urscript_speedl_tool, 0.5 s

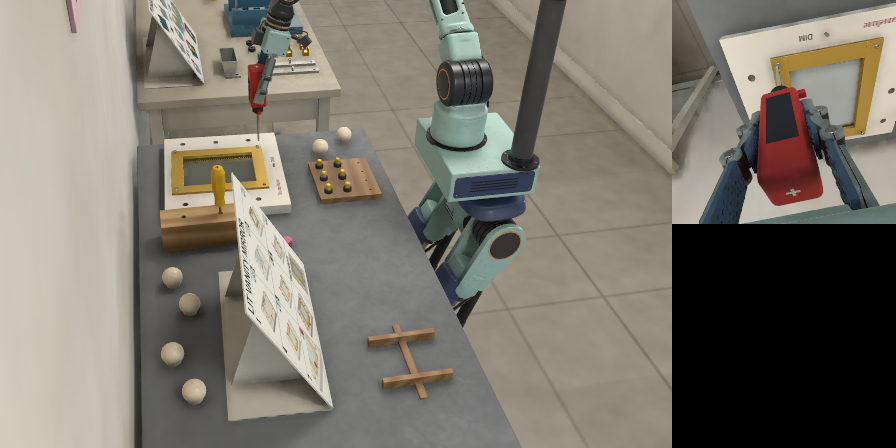R -173 905 1796, -28 96 -8, 27 0 -96, 41. Base. Camera 1109, 2 59 80, 100 -3 0

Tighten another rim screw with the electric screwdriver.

speedl(in_tool([0.004, 0.001, 0.042, 0.00, 0.00, 0.00]), a=5)
rq_move(197)
set_base([0.000, 0.000, 0.000])
